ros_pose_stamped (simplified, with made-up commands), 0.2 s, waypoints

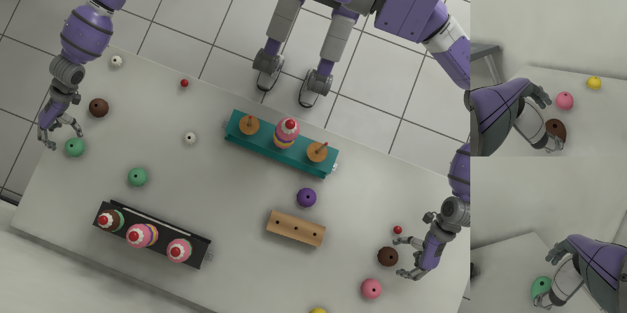R 647 -529 815, 41 40 -82, 71 -71 0, 66, tips 15 7 124, 24 87 126, 7 87 125, -10 40 66. L 607 466 813, 28 -50 -82, -87 -50 1, 65, tips 15 -7 125, 24 -87 125, 6 -88 125, -10 -40 66. Base. Camera 695 16 2256, -12 -5 -99, -37 93 0
right_pose: {position: {x: 0.6474, y: -0.5285, z: 0.8153}, orientation: {x: -0.881, y: -0.364, z: -0.278, w: 0.115}}
right_gripper: {position: 0.0658}
right_thumb: {thumb_x: 0.0149, thumb_y: 0.0065, thumb_z: 0.1244}
right_index: {index_x: 0.0237, index_y: 0.0873, index_z: 0.1257}
right_middle: {middle_x: 0.0068, middle_y: 0.0874, middle_z: 0.1254}
right_ring: {ring_x: -0.0098, ring_y: 0.0398, ring_z: 0.0657}
left_pose: {position: {x: 0.6073, y: 0.4659, z: 0.8131}, orientation: {x: 0.827, y: -0.477, z: 0.257, w: 0.152}}
left_gripper: {position: 0.0655}
left_thumb: {thumb_x: 0.0147, thumb_y: -0.0069, thumb_z: 0.1247}
left_index: {index_x: 0.0240, index_y: -0.0871, index_z: 0.1254}
left_middle: {middle_x: 0.0065, middle_y: -0.0875, middle_z: 0.1252}
left_ring: {ring_x: -0.0099, ring_y: -0.0402, ring_z: 0.0661}
base: {forward: 0.0000, left: 0.0000, turn_left: 0.000}

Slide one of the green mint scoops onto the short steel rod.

right_pose: {position: {x: 0.6483, y: -0.5282, z: 0.8083}, orientation: {x: -0.881, y: -0.364, z: -0.278, w: 0.115}}
right_gripper: {position: 0.0661}
right_thumb: {thumb_x: 0.0149, thumb_y: 0.0063, thumb_z: 0.1244}
right_index: {index_x: 0.0237, index_y: 0.0875, index_z: 0.1257}
right_middle: {middle_x: 0.0068, middle_y: 0.0876, middle_z: 0.1254}
right_ring: {ring_x: -0.0099, ring_y: 0.0398, ring_z: 0.0657}
left_gripper: {position: 0.0657}
left_thumb: {thumb_x: 0.0147, thumb_y: -0.0067, thumb_z: 0.1247}
left_index: {index_x: 0.0240, index_y: -0.0872, index_z: 0.1254}
left_middle: {middle_x: 0.0065, middle_y: -0.0877, middle_z: 0.1252}
left_ring: {ring_x: -0.0100, ring_y: -0.0403, ring_z: 0.0656}
base: {forward: 0.0001, left: 0.0001, turn_left: 0.000}
